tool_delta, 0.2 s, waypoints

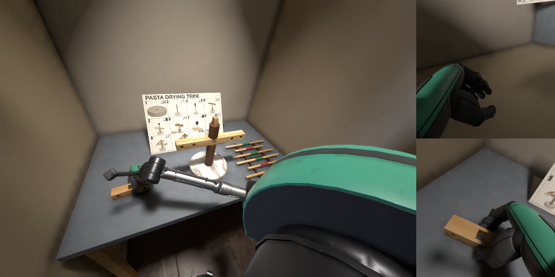R -242 507 318, -30 94 -16, -47 0 88, 27, tips 15 25 124, 23 67 125, 6 67 126, -10 40 58, -21 40 53. L -336 -142 221, -76 64 -8, -3 -15 -99, 20, tips 15 -30 125, 21 -64 125, 4 -64 125, -12 -65 122, -28 -67 109. Base. Head -45 31. Camera 531, 6 60 80, 99 -10 0

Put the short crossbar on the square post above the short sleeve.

R505504475498502499485t501517495i499492498m500491497r500501498l500501499 L500500500500500500501t500501500i500499500m500500500l500500500 B500500500
